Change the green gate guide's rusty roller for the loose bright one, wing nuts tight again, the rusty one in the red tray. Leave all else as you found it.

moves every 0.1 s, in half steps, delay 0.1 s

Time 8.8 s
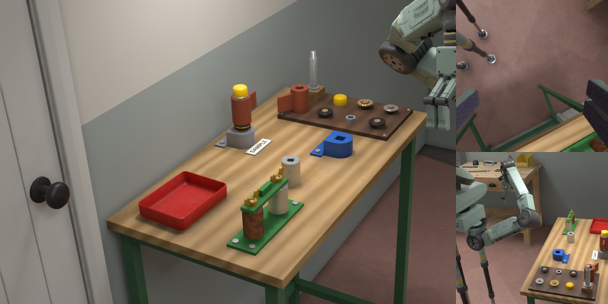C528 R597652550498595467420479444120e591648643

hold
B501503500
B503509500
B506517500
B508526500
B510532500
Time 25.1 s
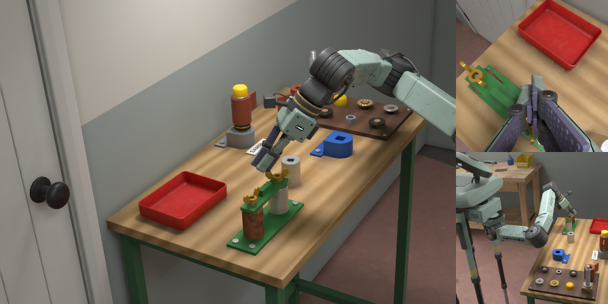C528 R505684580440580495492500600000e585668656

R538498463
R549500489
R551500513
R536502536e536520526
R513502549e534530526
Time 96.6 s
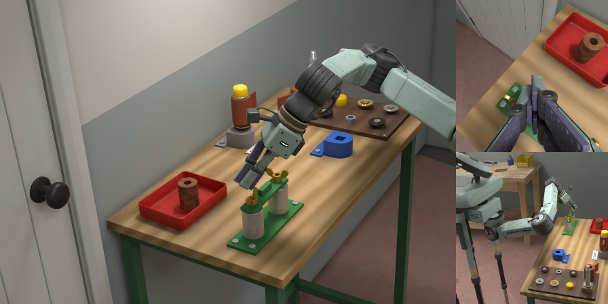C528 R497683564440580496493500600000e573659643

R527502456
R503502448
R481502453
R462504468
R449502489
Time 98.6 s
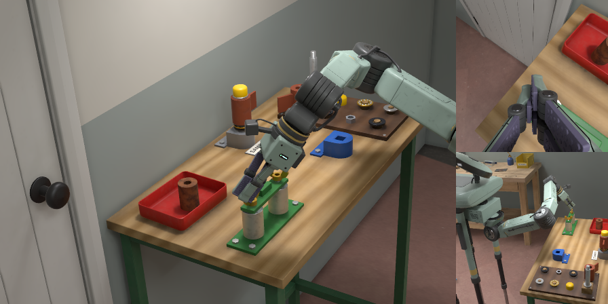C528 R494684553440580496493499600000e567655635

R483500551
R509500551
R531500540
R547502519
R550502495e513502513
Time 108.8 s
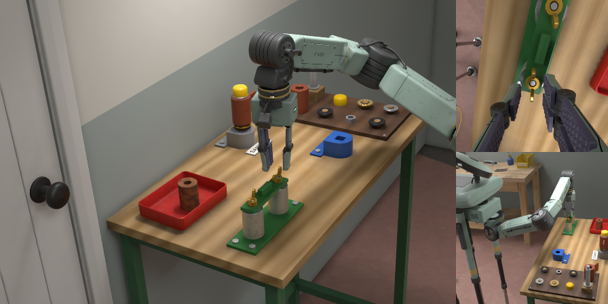C528 R512682581500600500405500533028e572655640

R500530500500506500500e513490507
R500532500500510500500e511494507
R500522502500508500500
R500512500500504500472
hold
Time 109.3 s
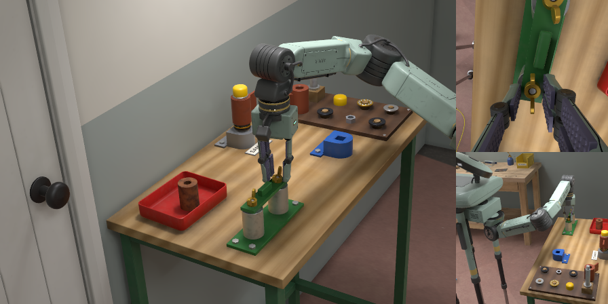C528 R512689582500600500407500538028e574653642

hold
hold
hold
hold
R500500500500502500500
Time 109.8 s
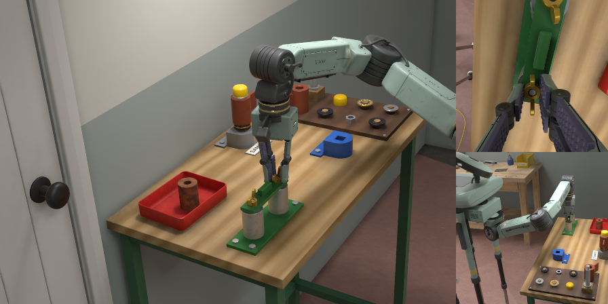C528 R512690581500600500408500538019e574654642

R500500500500518500500
R500500500500534500500
R500500500500542500500
R500500500500544500500
R500500500500538500500
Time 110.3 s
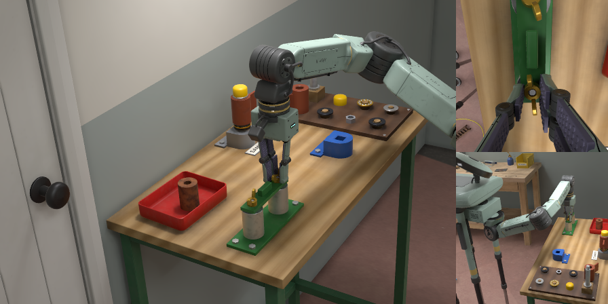C528 R512690581500600500420500559019e575652641

R500500500500534500500
R500500500500532500500
R500500500500530500500
R500500500500524500500
R502500502502518502500
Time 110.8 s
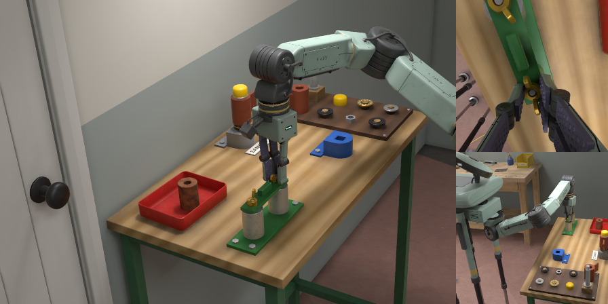C528 R512690581501600500439501579019e576649641

R502500502502516502500
R500500500500498500500
hold
hold
hold
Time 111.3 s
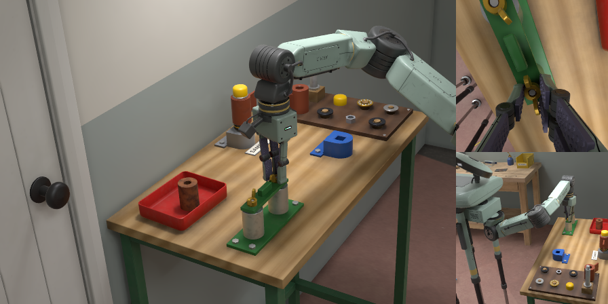C528 R512690581500600500441501581019e577648641

hold
R500500500500498500510
R500500500500500500509
R500500500500500500500
hold
R500496500
R500484500
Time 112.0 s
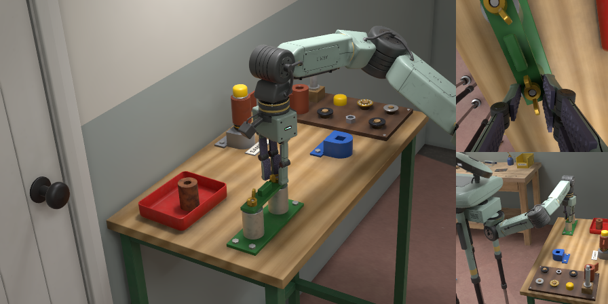C528 R512690581500600500441501581028e577648641

R500470498
R498460494500494500500
R489462485500486500500
R473480462500470500500
R460496439500452500500
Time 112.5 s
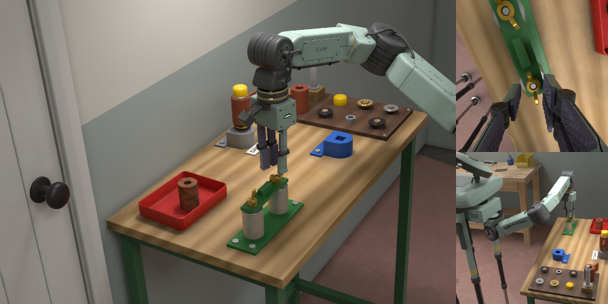C528 R511682580500600499437501578028e575646638

R451504423502438500500
R449504421500436502500
R462504438500450502500
R478504463500470502500
R489500485
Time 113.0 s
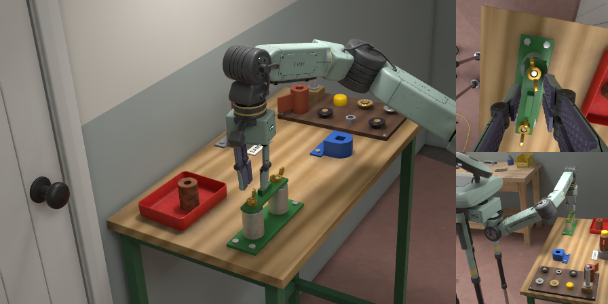C528 R499682562501600500407501537028e560649621

hold
R500500500500500500500
hold
R500502500
R500512502
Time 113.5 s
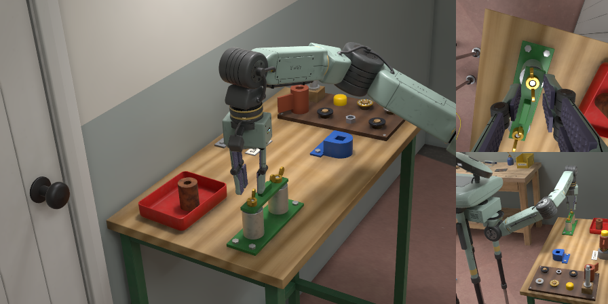C528 R498682559500600500405500532028e559649619

R500524502
R500532500500494500500
R500534500500488500500
R500524500500490500500
R500512500500496500472
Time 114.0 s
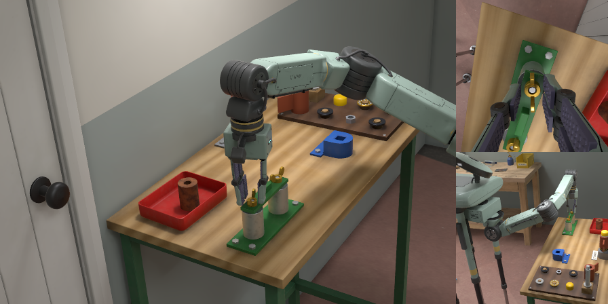C528 R498689560500600500404500527028e558652621

hold
hold
hold
hold
hold
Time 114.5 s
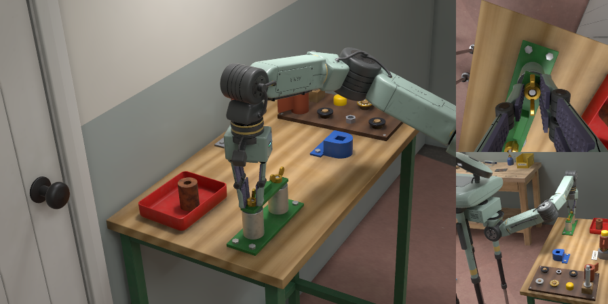C528 R498690560500600500404500527019e558653622

R500500500500506500500
R500500500500528500500
R500500500500548500500
R500500500500556500500
R500500500500554500500
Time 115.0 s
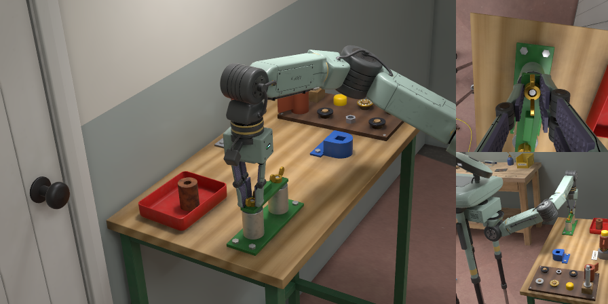C528 R498690560500600500413500549019e559652622

R500500500500546500500
R500500502500538500500
R500500502500532500500
R500500502500530500500
R500500500500532500500
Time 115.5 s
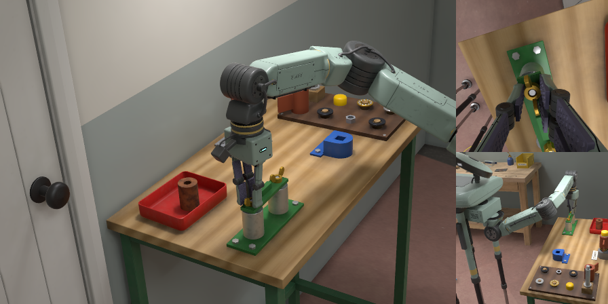C528 R498690560500600500437500577019e560649621

R500500502500530500500
R500500502502522500500
R502500502502518500500
R502500502502516500500
R500500500500498500500
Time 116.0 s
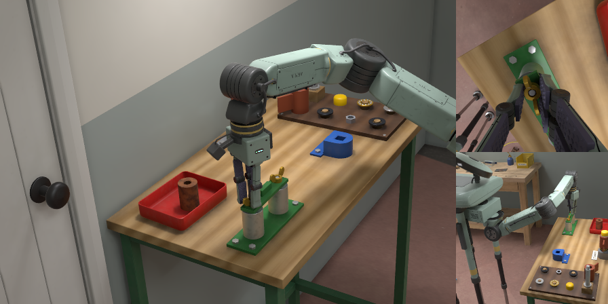C528 R497690560500600499452501588019e561648621

hold
hold
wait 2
R500500500500500500510
R500500500500500500509
hold
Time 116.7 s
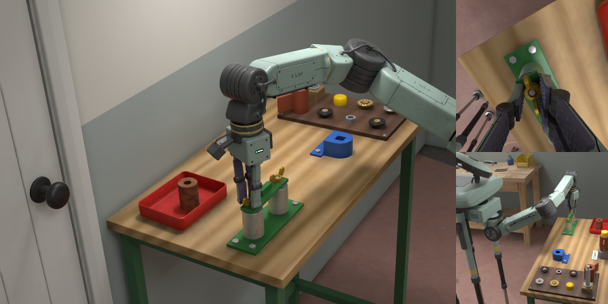C528 R498690560501600499451501587019e561648621

hold
R500498500
R500486500
R500472500500500500540
R504458502500502504540
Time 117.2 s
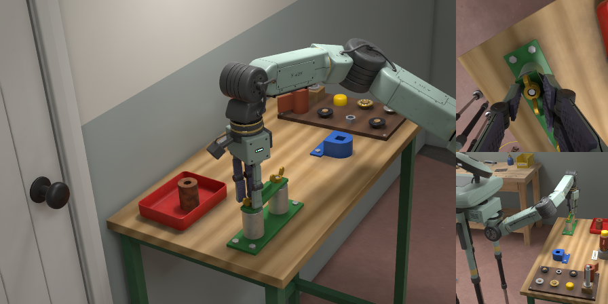C528 R497689560501600499451501587028e561648621

R511450507499508510540
R527446520496520526540e541488551
R546444531493532545540e558510588
R559442540488542557540e571526606
R561438542480544559540e583526601
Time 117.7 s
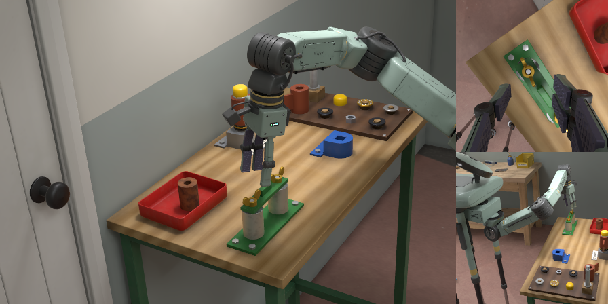C528 R503675564480598498465495593058e570645631

R548450535481534547533e573516571
R532468522488520531500
R515486509493510514500
hold
R500500500
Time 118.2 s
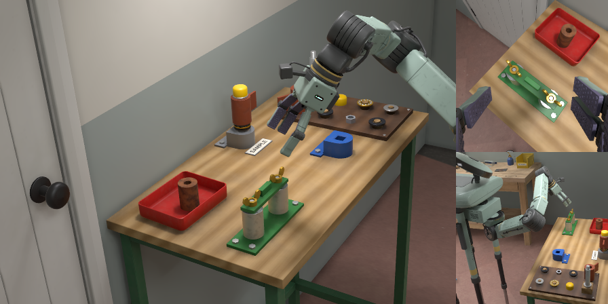C528 R515664571444583496492500600100e586649648

hold
hold
hold
hold
hold
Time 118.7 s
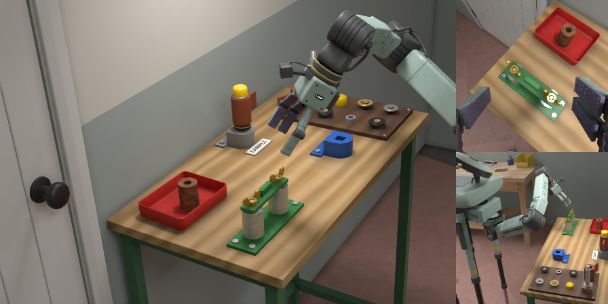C528 R515664571444583496492500600099e586649648

hold
hold
hold
hold
hold
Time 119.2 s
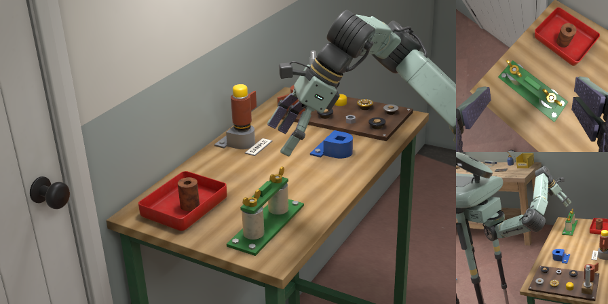C528 R515664571445583496492500600099e586649648

done
